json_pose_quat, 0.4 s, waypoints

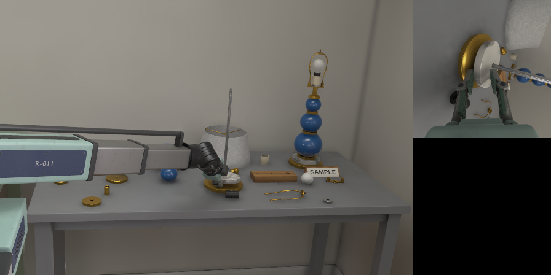R 627 -713 771, 69 -41 -60, 52 -30 80, 33. Base. Camera -982 -290 1412, 93 -21 -29, -20 -98 7
{"arm": {"position": [0.627, -0.713, 0.771], "rotation": [0.389, 0.775, 0.444, 0.223], "gripper": 0.033}, "base": [0.000, 0.000, 0.000]}

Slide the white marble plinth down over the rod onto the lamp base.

{"arm": {"position": [0.607, -0.696, 0.784], "rotation": [0.376, 0.781, 0.447, 0.221], "gripper": 0.035}}
